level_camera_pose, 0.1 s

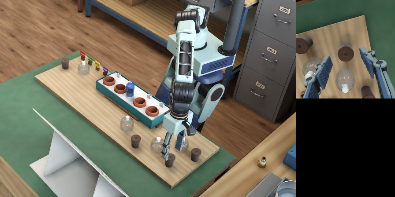R 188 1128 1088, -1 100 0, -70 -1 -71, 65. Base. Camera 1230, 5 63 77, 100 -9 0
R547782522499600500430499429065 B500500500

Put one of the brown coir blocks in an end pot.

R547785522500600500430500429059
